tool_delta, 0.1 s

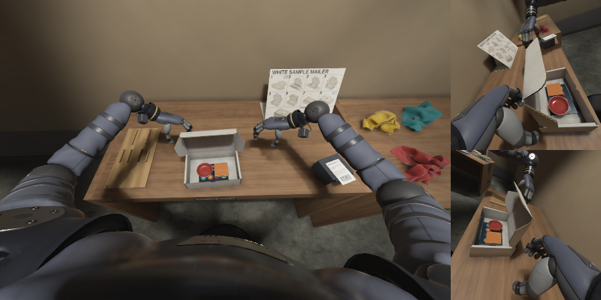R 171 530 388, -16 98 -10, -89 -10 44, 62, tips 15 8 124, 21 85 125, 4 85 125, -13 86 121, -28 88 109. L -197 528 399, 11 96 -26, -90 -2 -43, 62, tips 15 -8 124, 21 -85 125, 4 -86 125, -13 -86 122, -28 -88 109. Base. Head 8 57. Camera 720, 0 84 54, 100 0 0

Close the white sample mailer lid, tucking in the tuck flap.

R479548501505509493501t500500500i500500500m500500500r500501500l500500500 L500500500500500500499t500500500i500500500m500500500r500500500l500500500 B500500500
